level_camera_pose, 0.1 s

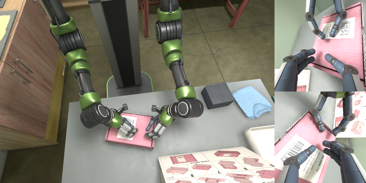R -56 722 173, 66 71 -25, 34 -58 -74, 18, tips 0 -20 147, 12 14 147, -12 15 147. L 19 725 162, -66 59 -47, -6 58 81, 25, tips 0 21 145, 12 -21 147, -12 -22 147. Base. Camera 819, -4 89 46, 100 5 0
R486681293566571475534442426018t500500500i500500500m500500500 L505681290434559453494558581025t500500500i500500500m500500500 B500500500

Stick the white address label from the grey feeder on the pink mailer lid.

R484682283566571475534442426025t500493502m500499500 L505682291434559454494557582032t500506502
